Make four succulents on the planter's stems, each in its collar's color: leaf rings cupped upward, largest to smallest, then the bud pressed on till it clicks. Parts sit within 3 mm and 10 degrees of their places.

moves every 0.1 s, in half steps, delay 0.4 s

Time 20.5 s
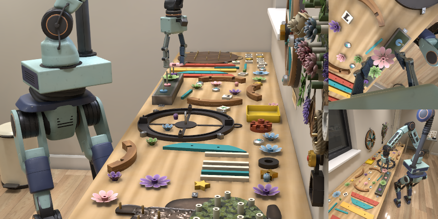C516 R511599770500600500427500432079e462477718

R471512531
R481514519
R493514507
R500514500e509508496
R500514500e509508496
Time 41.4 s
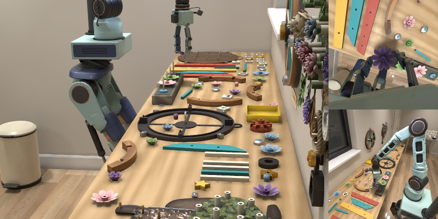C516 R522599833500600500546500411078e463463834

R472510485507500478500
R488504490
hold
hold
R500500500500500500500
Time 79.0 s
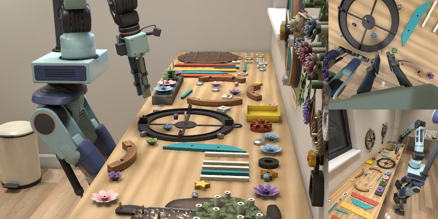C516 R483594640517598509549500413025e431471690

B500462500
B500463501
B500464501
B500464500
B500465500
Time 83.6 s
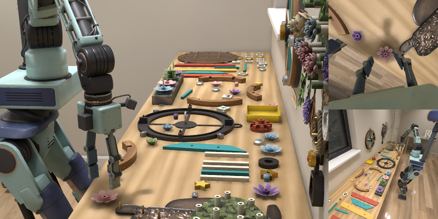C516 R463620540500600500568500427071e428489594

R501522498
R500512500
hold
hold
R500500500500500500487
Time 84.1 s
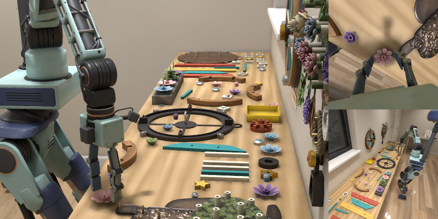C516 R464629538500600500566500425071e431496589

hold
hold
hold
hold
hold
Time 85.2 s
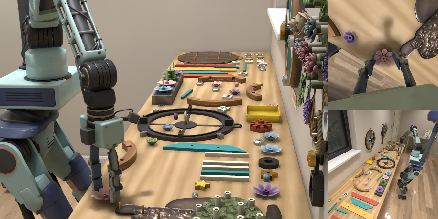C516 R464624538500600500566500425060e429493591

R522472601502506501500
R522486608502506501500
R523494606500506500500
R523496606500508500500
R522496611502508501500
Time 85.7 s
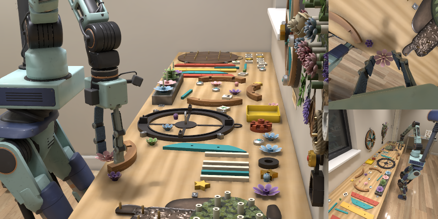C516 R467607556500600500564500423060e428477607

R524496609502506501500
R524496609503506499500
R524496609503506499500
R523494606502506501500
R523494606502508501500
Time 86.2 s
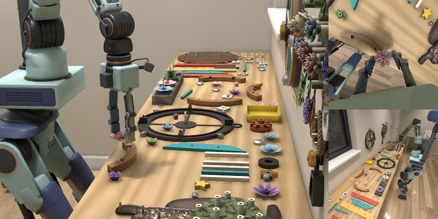C516 R474605588500600499558499419060e430469624

R523496606502508501500
R522496608503506499500
R523496606501506498500
R523496606501506498500
R525496608502506501500
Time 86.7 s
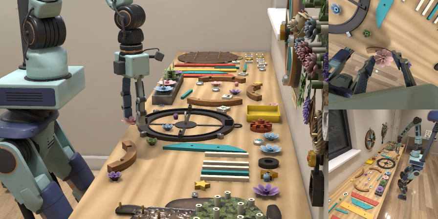C516 R479604615500600499553500415060e431464638

R524496609502508501500
R523496606503508499500
R523494606503506499500
R524494605503506499500
R525496610501508498500
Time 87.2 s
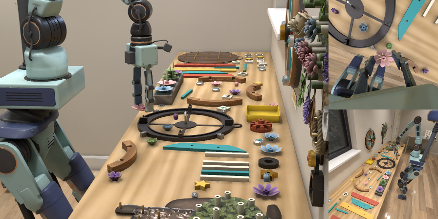C516 R486603644500600499547499412060e433463648

R524496609500508500500
R525496608502506501500
R525496610503506499500
R523496606503506499500
R522496608503508499500
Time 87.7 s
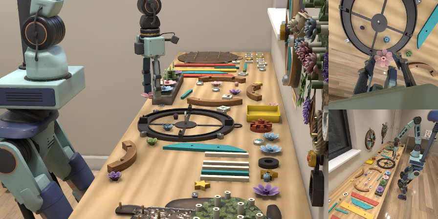C516 R491602673500600499542499409060e438464656

R525496608501508498500
R525494608501506498500
R525494608502506501500
R525496608502506501500
R523496606501506498500
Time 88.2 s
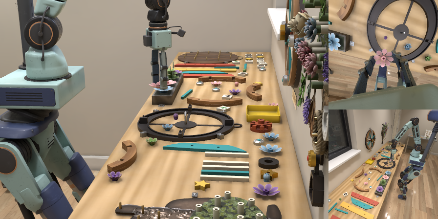C516 R498600703500600499535499406060e447468667

R522496608501508498500
R524494609503508499500
R526496609503506499500e534542552
R524496609501506498500e530548557
R523496606501508498500
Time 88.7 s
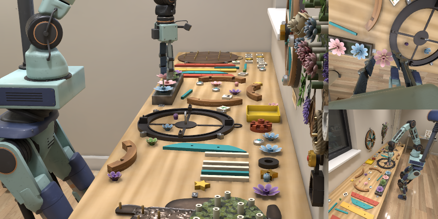C516 R504599735500600499529499404060e456476681

R522494608501508498500
R522494604501506498500
R523496602503506499500
R520498581
R514498556501504498500
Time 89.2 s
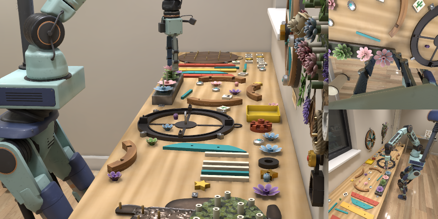C516 R510598762500600499523499403060e464490697

R508496529
hold
R500500500
hold
R496502500
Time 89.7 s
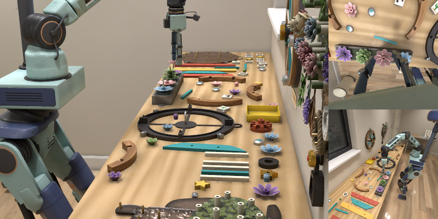C516 R514597780500600499519499402060e466504711

R481508497
R464514494
R455516493
R459514493
R476514497
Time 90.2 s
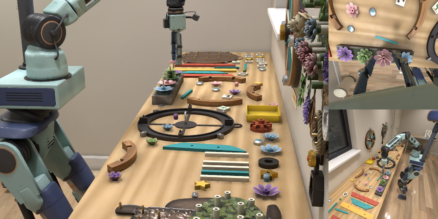C516 R512598780500600500519500402060e465502710

R491516499
R500514500
R501514498
R500514500
R500512500
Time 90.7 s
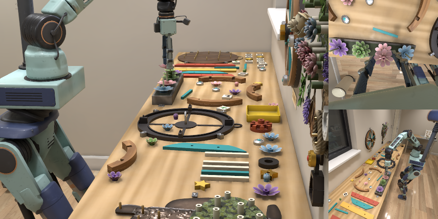C516 R504602779501600500519500402060e462498709

R500508500
hold
hold
hold
R500518500
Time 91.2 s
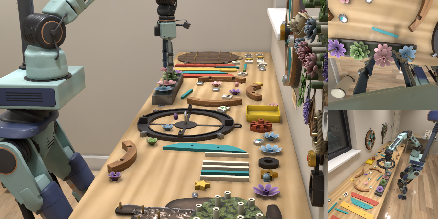C516 R504605779500600500519500402060e463499709

R500538500
R500546500
R500538500
R499524502
R499510502502500501511
hold
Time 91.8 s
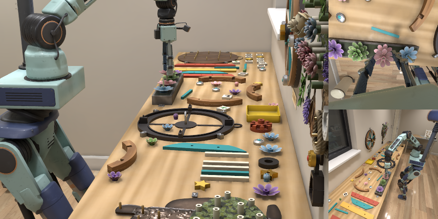C516 R504611779500600500519500402060e464502711

R500500500500500500500
hold
hold
hold
R500474500
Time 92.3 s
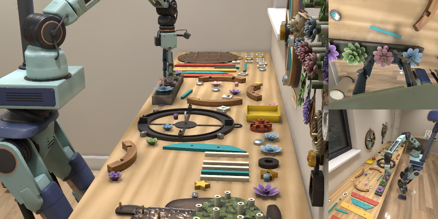C516 R504615779500600500519500402072e465504711

R502448497
R507428481
R516430460
R528448433501504498500
R537480410499508497500
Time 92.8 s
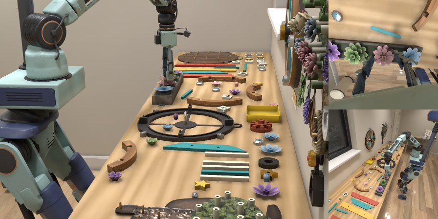C516 R504609779500600500519500402072e464501710

R542498399499510497500
R540504398499510497500e509472440
R540506398499510497500e508476442
R542508399499510497500
R542508399499510497500
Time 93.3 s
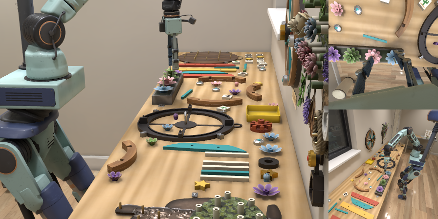C516 R512599760502600501515500401072e463489697

R540506402499510497500
R541506401499510497500
R540508398499510497500
R541506401500510496500
R542506399499512494500
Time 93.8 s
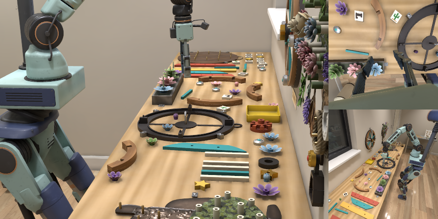C516 R523601733505600501505500400072e464483683

R542508399498512496500
R541508401499510497500
R541506401499510497500
R541506401499510497500
R541508401498510496500
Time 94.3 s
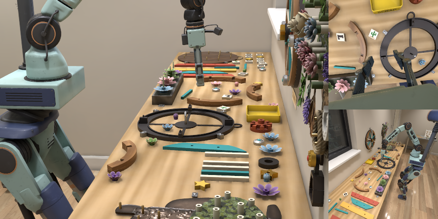C516 R535603705509600500495500400072e466481671

R540508398498510496500
R542506399499510494500
R542506399500510496500
R542508399499510497500
R542506399498510496500
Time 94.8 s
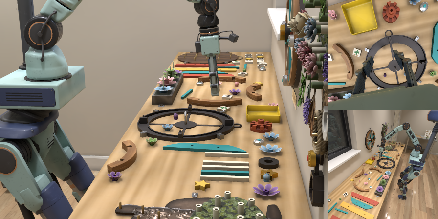C516 R546605678511599498486500401072e469483660

R541506401498510496500
R542506399499512494500e518526452
R540508402499510494500
R541508401498510496500
R541510401498510496500
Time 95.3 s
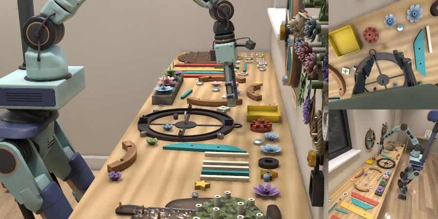C516 R559607648514599496476500403072e474489649

R543514402498510496500
R541526405498508496500
R538540417499506497500
R530548445499504497500
R521546471
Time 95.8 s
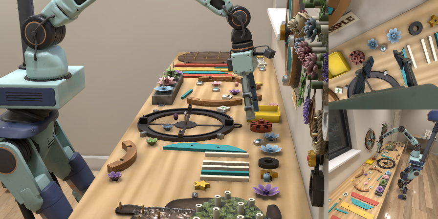C516 R569609624516598494467500406072e480499637

R511528490
hold
hold
R499500502
R500504500
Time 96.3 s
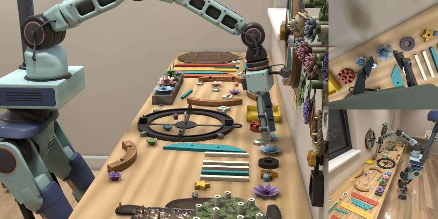C516 R576620611517598493464500407072e486513631

R504518498500504500500
R508534495500506500500
R508544495
R508538495500502500500
R505524496
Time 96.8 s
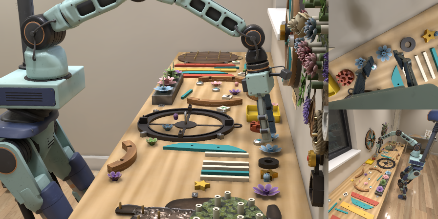C516 R576621610518598493463500407072e486514631

R504510498
R500502500
R500500500
hold
R500500500500500500487
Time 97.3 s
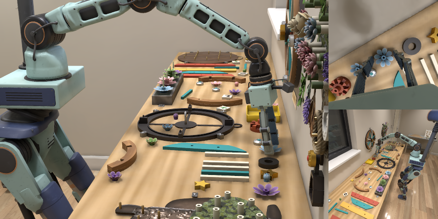C516 R578629609517598493461500408072e489521631

hold
hold
hold
hold
hold
R483480504
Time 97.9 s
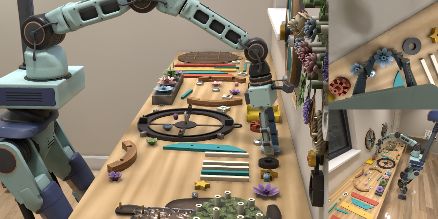C516 R578629609517598493461500408061e488521631

R466456509
R448430515
R438422523
R435426544
R437440567
R443460587
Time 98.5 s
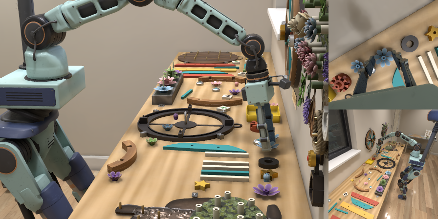C516 R573623611518598492461500408061e484509632

R447476599
R454486603501502503500
R457490606
R458492608
R459492607e475474548
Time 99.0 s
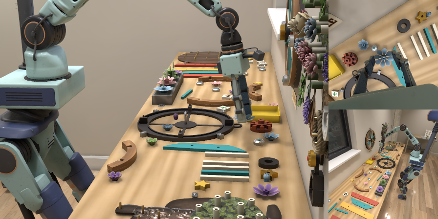C516 R557607627518598492461500408061e471487642

R459492607500502500500e476478546
R457492606e475480551
R458492604
R459494607502502501500
R459492607
